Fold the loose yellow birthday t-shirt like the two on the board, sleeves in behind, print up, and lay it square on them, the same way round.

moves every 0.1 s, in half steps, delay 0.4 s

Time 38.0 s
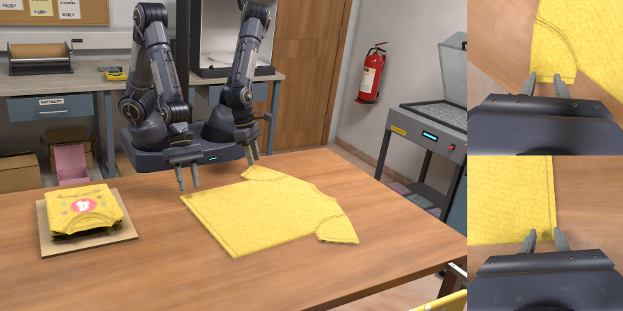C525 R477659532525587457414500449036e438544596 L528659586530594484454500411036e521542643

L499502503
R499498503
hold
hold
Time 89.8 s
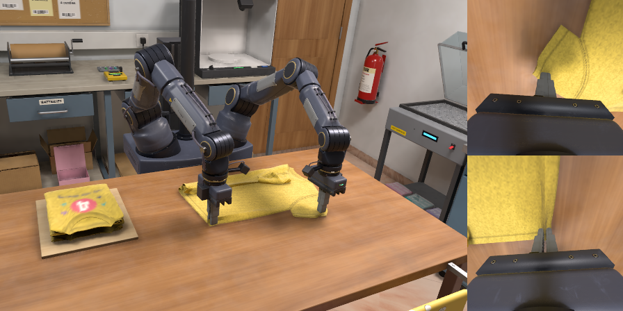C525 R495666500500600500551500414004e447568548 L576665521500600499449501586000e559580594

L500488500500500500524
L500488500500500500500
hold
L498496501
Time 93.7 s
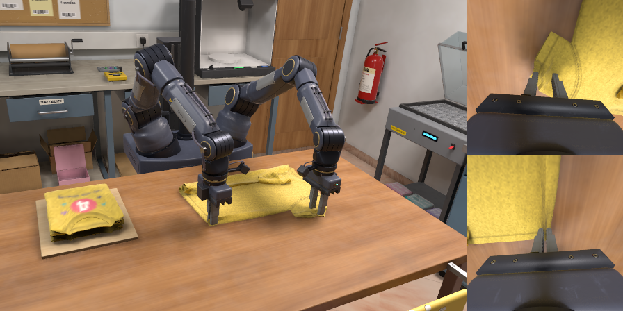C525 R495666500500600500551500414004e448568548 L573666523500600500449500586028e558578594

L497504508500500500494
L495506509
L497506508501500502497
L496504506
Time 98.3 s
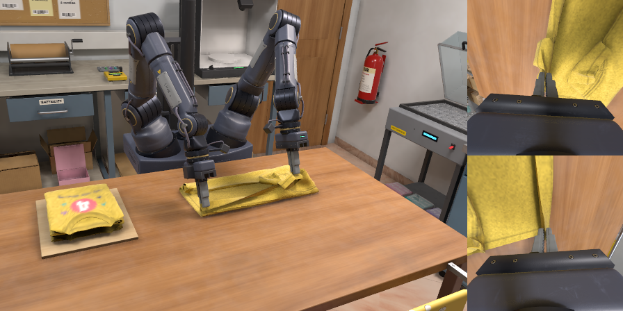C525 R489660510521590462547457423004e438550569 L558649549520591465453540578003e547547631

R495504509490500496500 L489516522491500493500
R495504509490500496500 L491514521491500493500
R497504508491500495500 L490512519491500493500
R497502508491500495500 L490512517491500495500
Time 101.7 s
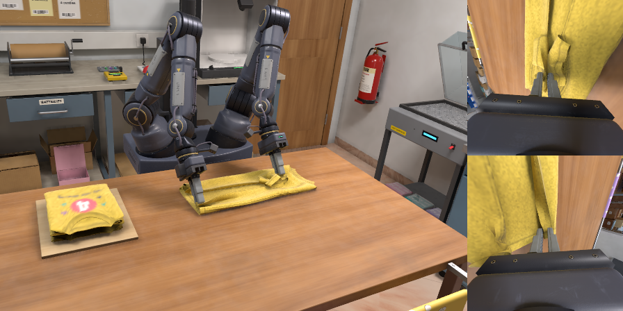C525 R485662518531577445540436434011e463550590 L549659565529579447459561568010e537544634

R490500517515500509500 L487498521512500508500e493496514
R489500520514500507500 L486498523511500506500e509498516
R489500520516500507500e434498464 L488500524514500507500e518500518
R489498520516500508500e438502465 L486500525514500507500e523502519
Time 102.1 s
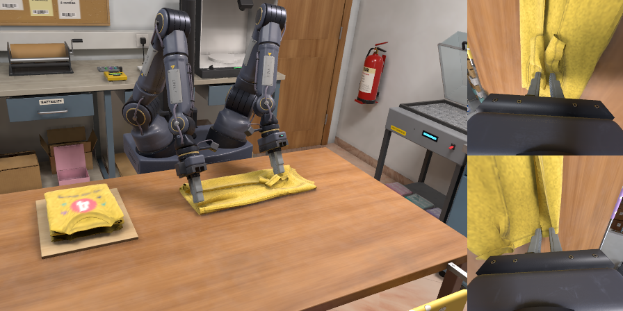C525 R484662519528583451543444429015e453547586 L548658567526584453457554572018e534542636

R488498518515500509500e450504473 L488498522514500507500e522504517
R490498519514500507500e463504478 L489496522514500507500
R492498516514500507500 L490494517512500508500
R495494513513500505503 L491492515511500506503
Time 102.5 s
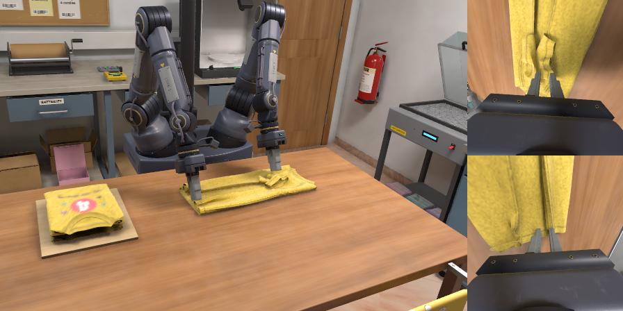C525 R482662523522589460546455424015e440545579 L546658571522590461454544577018e534542639

R494486511511500506500 L493488514511500506500
R494480511511500506505 L492484512511500506504
R496474510511500506500 L494478511511500506500
R496472510511500506503 L496474510511500506500
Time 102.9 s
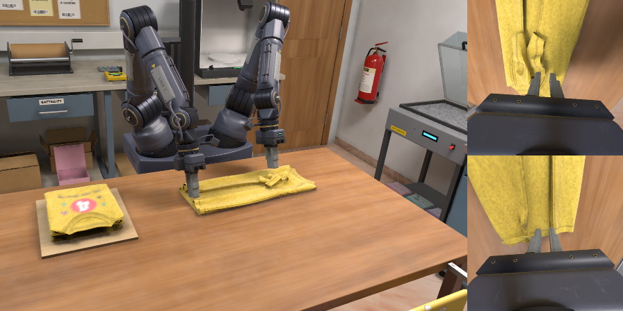C525 R480662526517594470549466420015e432546574 L544658575516594470452534581018e538542643

R496468510510500504500 L494472511511500506500
R495466509510500504503 L495472509509500505504
R496466506509500505500 L494472507509500505500
R496470506509500505500 L497474508509500505500
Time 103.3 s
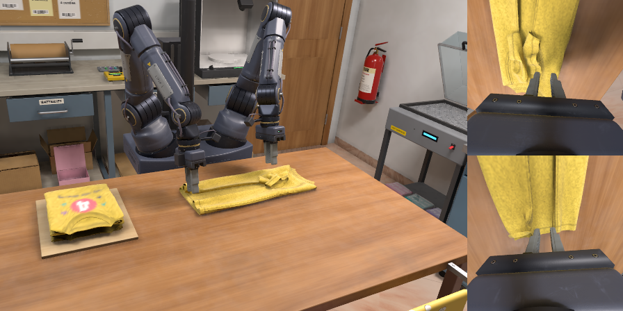C525 R479658529512597478550475417020e427546574 L542654578512597478450525583022e540542646

R498480505 L498482505
L499494503503500501500
hold
hold
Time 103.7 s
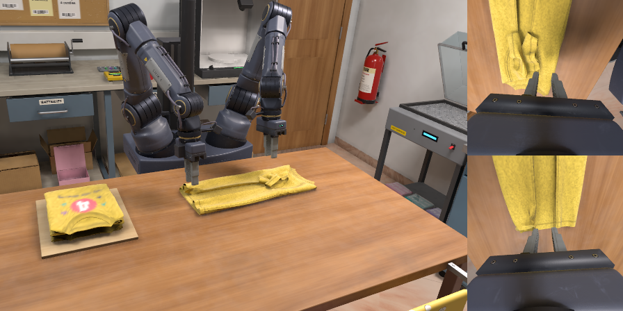C525 R478651530509599485551483415026e424545575 L541648579508599485450517585026e541542650

hold
hold
R496498506501506497500 L495498489500506500500
R495498509503514497500 L490498476502514499500
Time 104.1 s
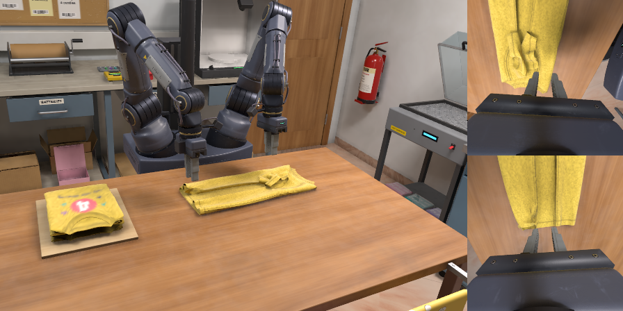C525 R478649530507599488551486415026e423545576 L541646580506599488449514585026e541543650

R493500509504520494500 L487500469503518501500
R494500511504522494500 L486500465503520501503
R493498514503526492500 L485500463503522503500
R493498516505526491503 L484498461503524503500
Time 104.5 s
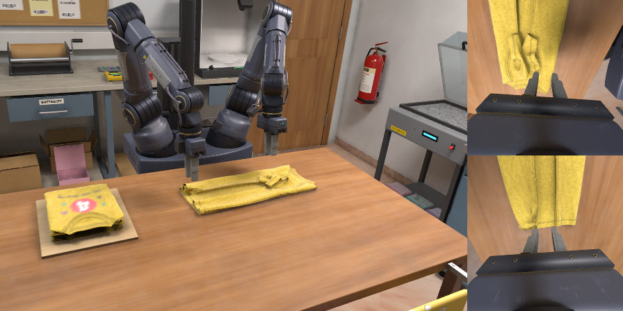C525 R478649531508599488548486413026e422545576 L541646578506599488452513587026e541543649

R493500514505528491500 L480498456503526503500
R493500514505530491500 L477500455504526500500
R493500516506532489500 L477500455504528500500
R493500516506534489500 L474498452503530503500
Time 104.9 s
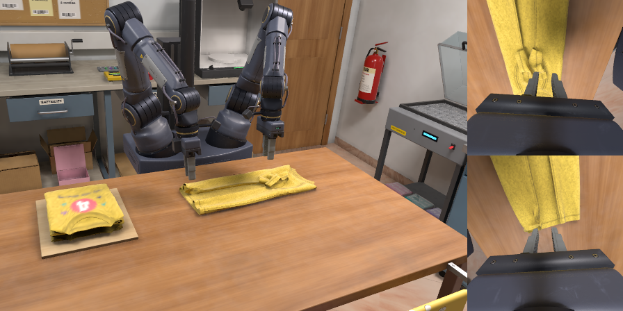C525 R477649533511599489531486406026e421545578 L538647570503599490466510593028e541543641

R493500514507534491500 L474498452503530503500
R495500513507536491500 L470500454505532502503
R496502512506536489500 L468500455505532502500
R498502512506536489503 L467500455505534502500
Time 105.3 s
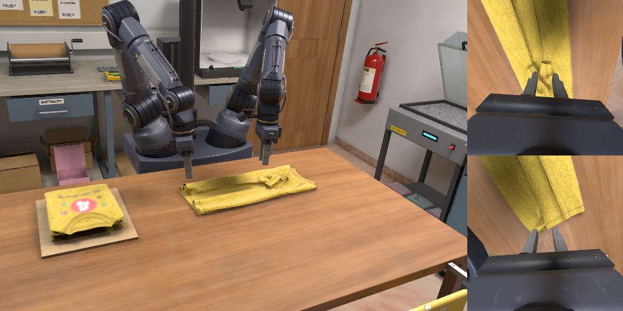C525 R475649536516598491508489401029e418544580 L533646560500600493486507599029e540545631

R497502510506536489500 L466498458505534502500
R499500507506536489500 L464498459503534503504
R499500507503534490500 L462500459503532503500
R499502507498530494500 L461502462503532503500
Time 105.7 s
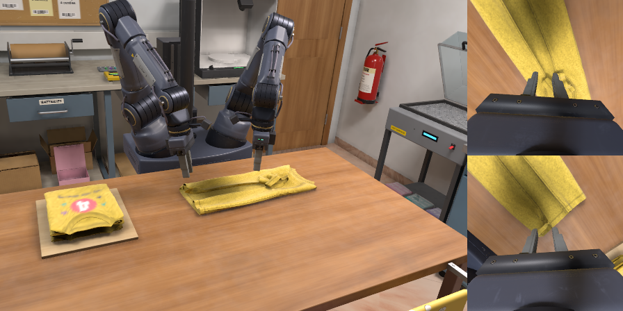C525 R474650538521597491481495402029e415543583 L527647549497600498509502600029e540549620

R500504504497528497500 L459504463502532504500
R502504504497526497500 L459508463502532504500
R502506504497524497503 L460510465502530504500
R502506506497526497500 L458512465502532504503
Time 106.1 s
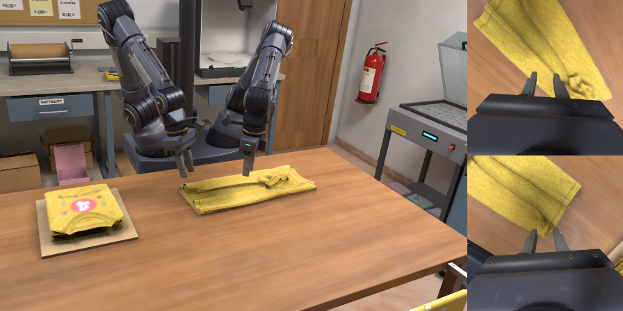C525 R474650540526596487456500410032e413543585 L519647540495600503534499594033e538554609

R502506506498526496500 L460512467501530502500
R502506506498524496500 L461512468501528502500
R503506503497522497500 L460512471501526502500
R504506505497522499500 L459514474502526504500
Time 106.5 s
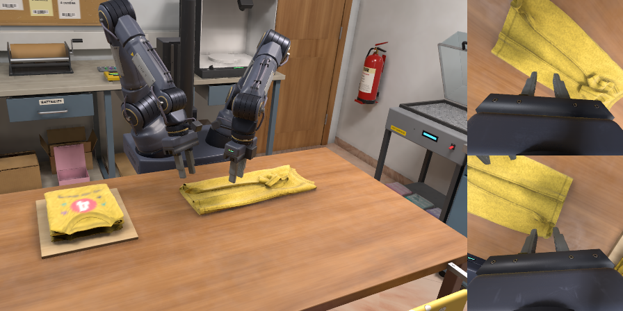C525 R474652540524595480439499421033e414543586 L510649532493600506555499583033e536560599

R504506505497522499500 L462514477502526504500
R503506503497520499503 L465514478501524502500
R503504503497518497500 L466512479501522502500
R503504503497518497500 L469512482501520502500
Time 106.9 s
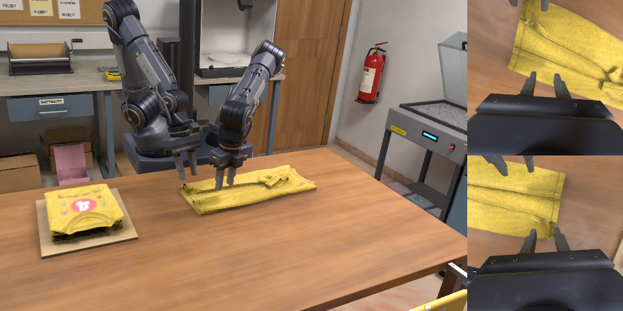C525 R475653540523594474426499433035e417542587 L501651525493599509572499570036e531567591

R502504506497516499500 L472510485501518502500
R504504505499512498500 L476508488501514502500
R502502504499506498500 L485504495498508501500
R501500502
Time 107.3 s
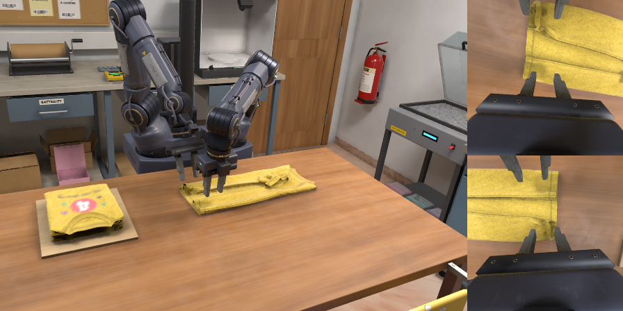C525 R476655541520593470417500444038e421541588 L493655520493599511583499556036e526575584

L501498502500500500500
hold
hold
hold
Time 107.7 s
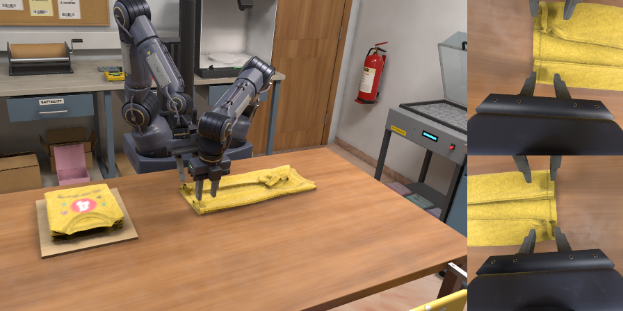C525 R476656541519593467413500451038e425541590 L489656517494599512587500549036e522579581

hold
hold
R502498504
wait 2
R501500502
hold
R501502502500502500500 L501502502500500500503
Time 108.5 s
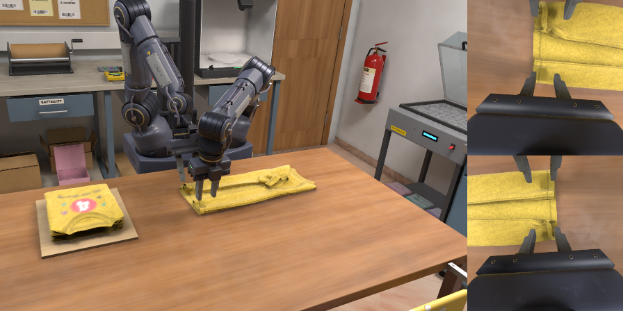C525 R476656541519593467413500451038e425541590 L489656517494599512587500549036e522579581

R501506502 L500506504
R502512504 L502512504
R502516504 L502516504
R502518504 L502520504
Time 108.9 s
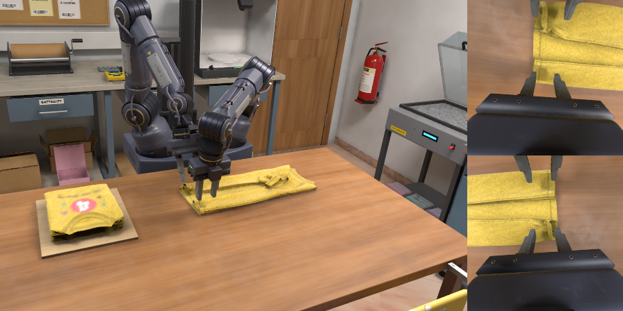C525 R476656541519593467413500451038e425541590 L489656517494599512587500549036e522579581

R502520504 L500518504
R500520504 L502516504
R500516504 L502514504
R502508504500502500497 L501510502
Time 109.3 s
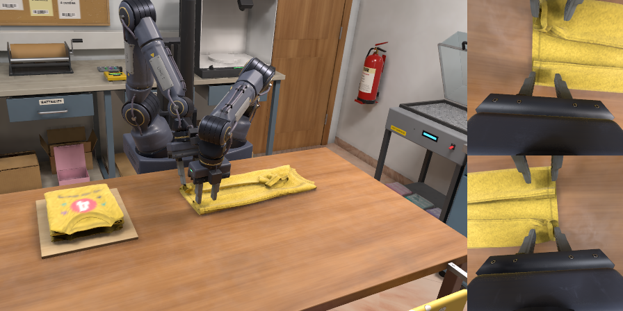C525 R476659541518593467413500451038e429541589 L489660518494599512587499549039e522580580

R501502502500502500496
R501500502500500500509
hold
hold
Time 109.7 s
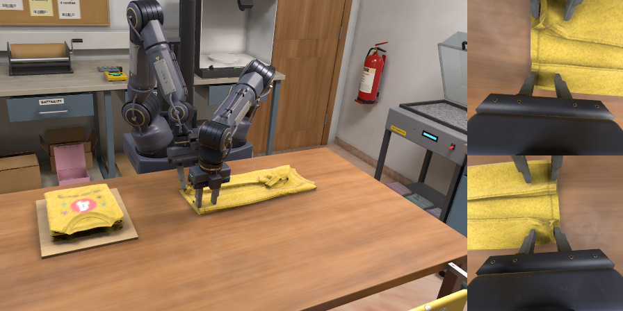C525 R477663542518593467413500451038e434542588 L490663518494599512587500549039e523581579

hold
hold
hold
L499500503
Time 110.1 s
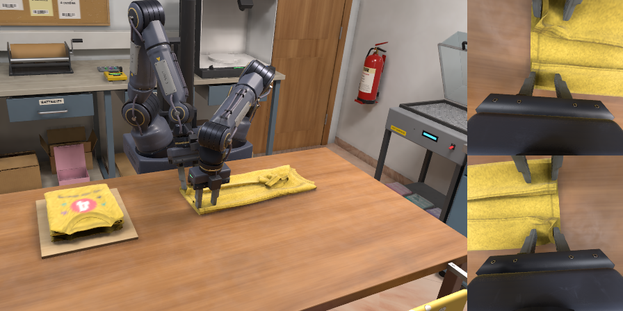C525 R477663542518593467412500452037e436542588 L490664518494599512587500549039e523581579

R501500502 L500502504
R500502500 L500504504
R500502500 L501504502
R500502500 L501506502
R501504502 L501506502
R501504502 L500506504
